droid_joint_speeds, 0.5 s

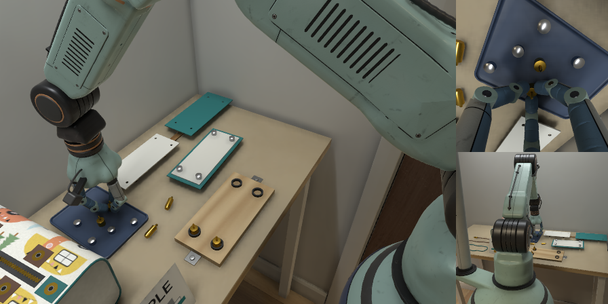R joints -21 43 88 -4 42 13, 506 198 25, -1 0 -100, 98 18 -1, 9, tips 0 -12 146, 10 6 146, -12 6 146. Torso joints 279. Base. Camera 12 346 540, 54 -54 -65, -72 -69 -3

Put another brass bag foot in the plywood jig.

[0.14, -0.37, 0.40, 0.02, -0.04, -0.15, 1.00, 0.000, 0.000, 0.000, 0.000, 0.000, 0.000, 0.000, 0.000, 0.000, 0.000, 0.000, 0.000, 0.000]
